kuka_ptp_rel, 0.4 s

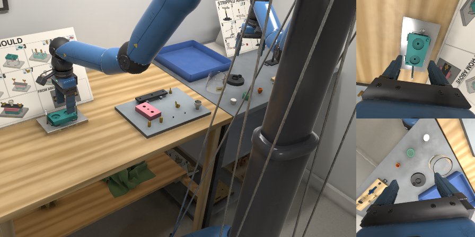R joints 15 12 99 0 -111 2, 486 -324 198, 0 0 -100, 30 96 0, 94. L joints 30 23 60 0 -83 -106, 505 458 73, 0 0 -100, 97 24 0, 68. Torso joints 845. Base. Camera -693 681 844, 71 -42 -56, -45 -89 10

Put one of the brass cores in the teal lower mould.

R: PTP_REL {A1 -0.02, A2 0.03, A3 -0.05, A4 -0.01, A5 0.01, A6 0.01}
L: PTP_REL {A1 -6.53, A2 -8.52, A3 16.57, A4 0.04, A5 -8.23, A6 -0.96}
L: GRIP(31.9)
